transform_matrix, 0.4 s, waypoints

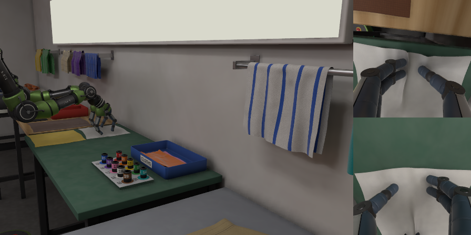R 644 -87 31, 12 0 -99, -99 1 -12, 50, tips 0 -34 146, 12 33 146, -12 33 147. L 666 102 17, 0 1 -100, 100 2 0, 20, tips 0 19 145, 12 -18 147, -12 -18 146. Base. Camera 24 -1783 487, 53 82 -21, 84 -54 0
right matrix: -0.009 -0.993 0.115 0.644 -1.000 0.008 -0.003 -0.087 0.002 -0.115 -0.993 0.031; gripper: 0.050; thumb: 0.000 -0.034 0.146; index: 0.012 0.033 0.146; middle: -0.012 0.033 0.147
left matrix: -0.015 1.000 0.002 0.666 1.000 0.015 0.005 0.102 0.005 0.002 -1.000 0.017; gripper: 0.020; thumb: 0.000 0.019 0.145; index: 0.012 -0.018 0.147; middle: -0.012 -0.018 0.146
base: 0.000 0.000 0.000

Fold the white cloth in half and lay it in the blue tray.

right matrix: -0.008 -0.994 0.112 0.656 -1.000 0.008 -0.003 -0.088 0.002 -0.112 -0.994 0.021
left matrix: -0.015 1.000 0.008 0.666 1.000 0.015 0.003 0.102 0.003 0.008 -1.000 0.015; thumb: 0.000 0.019 0.146; index: 0.012 -0.017 0.147; middle: -0.012 -0.018 0.147
base: 0.000 0.001 0.000
